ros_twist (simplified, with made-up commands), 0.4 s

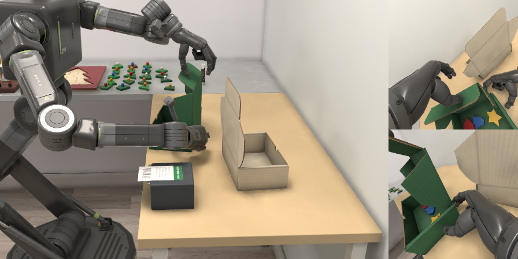R 496 -144 849, -41 71 -57, 86 50 0, 64, tips 15 7 124, 23 87 126, 7 87 125, -10 41 66, -21 39 60. L 524 -80 1052, 14 0 -99, -99 3 -14, 52, tips 15 -13 124, 23 -80 126, 6 -80 125, -10 -40 66, -21 -39 59. Base. Camera 669 -1444 1455, -10 91 -40, 99 12 1

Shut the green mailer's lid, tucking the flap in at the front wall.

right_twist: {linear: {x: -0.019, y: 0.002, z: -0.001}, angular: {x: 0.00, y: 0.00, z: 0.00}}
right_gripper: {position: 0.065}
right_thumb: {thumb_x: 0.000, thumb_y: 0.000, thumb_z: 0.000}
right_index: {index_x: 0.000, index_y: 0.000, index_z: 0.000}
right_middle: {middle_x: 0.000, middle_y: 0.000, middle_z: 0.000}
right_ring: {ring_x: 0.000, ring_y: 0.000, ring_z: 0.000}
right_little: {little_x: 0.000, little_y: 0.000, little_z: 0.000}
left_twist: {linear: {x: -0.031, y: 0.002, z: -0.013}, angular: {x: 0.01, y: 0.08, z: 0.00}}
left_gripper: {position: 0.052}
left_thumb: {thumb_x: 0.000, thumb_y: 0.000, thumb_z: 0.000}
left_index: {index_x: 0.000, index_y: 0.000, index_z: 0.000}
left_middle: {middle_x: 0.000, middle_y: 0.000, middle_z: 0.000}
left_ring: {ring_x: 0.000, ring_y: 0.000, ring_z: 0.000}
left_little: {little_x: 0.000, little_y: 0.000, little_z: 0.000}
cmd_vel: {linear: {x: 0.000, y: 0.000}, angular: {z: 0.000}}
